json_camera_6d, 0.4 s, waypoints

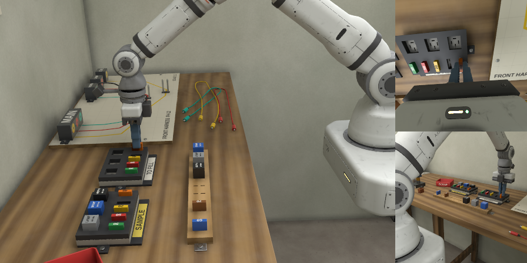R -162 29 1195, 3 91 41, -1 -41 91, 8. Camera 558, -4 -91 -41
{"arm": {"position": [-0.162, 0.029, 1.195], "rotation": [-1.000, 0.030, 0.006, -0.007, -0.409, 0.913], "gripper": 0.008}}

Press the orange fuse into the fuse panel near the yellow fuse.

{"arm": {"position": [-0.161, 0.051, 1.204], "rotation": [-1.000, 0.030, 0.006, -0.007, -0.409, 0.913], "gripper": 0.000}}
